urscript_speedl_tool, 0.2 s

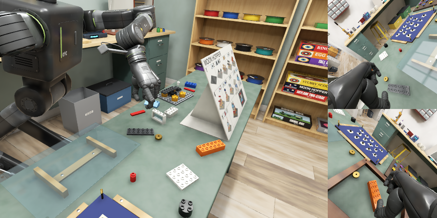R -415 357 40, 0 100 -1, 93 0 -38, 25, tips 16 19 106, 16 75 107, 6 43 74, -10 40 66, -21 39 60. L -49 301 559, 0 100 0, -62 0 79, 29, tips 15 -17 108, 15 -78 111, 7 -44 73, -10 -40 65, -21 -39 59. Base. Camera 1173, 4 49 87, 100 -8 0

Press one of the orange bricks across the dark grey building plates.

speedl(in_tool([0.000, 0.000, 0.000, 0.00, 0.00, 0.00]), a=5) # right
rq_move(189) # right
set_thumb([0.000, 0.000, 0.000]) # right
set_index([0.000, 0.000, 0.000]) # right
set_middle([0.000, 0.000, 0.000]) # right
set_ring([0.000, 0.000, 0.000]) # right
set_little([0.000, 0.000, 0.000]) # right
speedl(in_tool([0.001, 0.001, 0.073, 0.00, 0.01, -0.60]), a=5) # left
rq_move(185) # left
set_thumb([0.000, 0.000, 0.000]) # left
set_index([0.002, -0.001, -0.005]) # left
set_middle([-0.005, 0.000, 0.005]) # left
set_ring([0.000, -0.003, 0.006]) # left
set_little([0.000, 0.000, 0.000]) # left
set_base([0.000, 0.000, 0.00])
